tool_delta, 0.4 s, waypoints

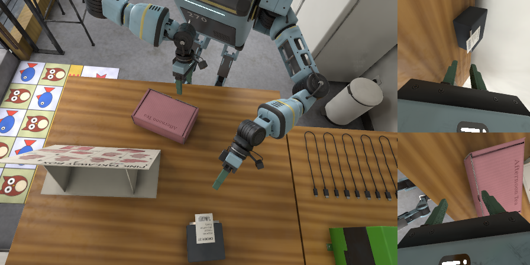R 0 773 565, 2 96 -28, -42 -25 -87, 80. L 123 762 157, -49 52 -70, -26 -85 -45, 30. Base. Camera 889, 7 91 41, 100 -8 0

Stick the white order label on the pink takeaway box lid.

R500500500 L525510601502515498500 B500500500
